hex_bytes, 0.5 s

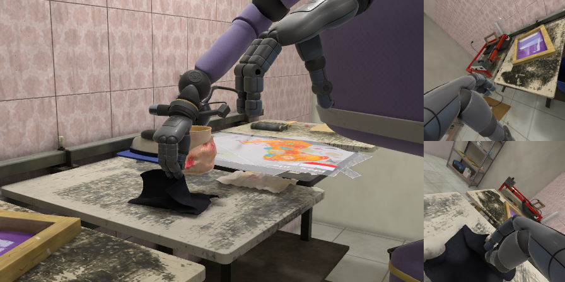R -75 231 877, -3 100 -8, -48 -9 -87, 0, tips 17 29 105, 26 38 105, 7 38 105. L 86 48 494, 0 100 0, 90 0 43, 83, tips 17 11 104, 26 -92 107, 7 -92 107. Camera 299, 0 19 98, 100 0 0

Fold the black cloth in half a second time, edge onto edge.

7CE6579DD52C7DF80CFFF8008008008008008008008008008028057FF800800801000800800800800800800800800800
